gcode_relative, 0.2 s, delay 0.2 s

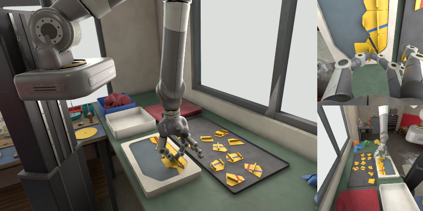R 376 82 85, 0 0 -100, 90 44 0, 0, tips 0 -13 175, 30 95 176, 0 8 177, -30 97 176. Base. Camera 470 -571 560, -20 91 -36, 98 18 -8

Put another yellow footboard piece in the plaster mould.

G91 G1 X-0.6 Y-0.7 Z-2.7 A-0.1 B-0.1 C0.7 S0.0
